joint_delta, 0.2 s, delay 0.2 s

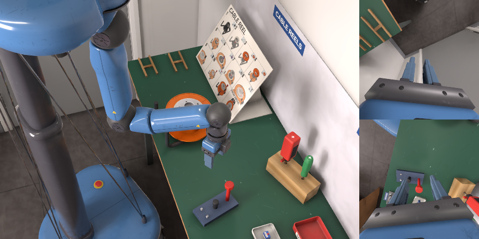R joints 49 -5 117 1 -112 25, 286 -450 198, 1 1 -100, 96 27 1, 56. L joints 33 -5 118 0 -104 -1, 371 402 207, 13 8 -99, -53 85 0, 24. Torso joints 837. Base. Camera -368 -1112 1496, 39 51 -77, 80 -61 0

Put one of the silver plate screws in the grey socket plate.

R637524390495587548500 B500500500
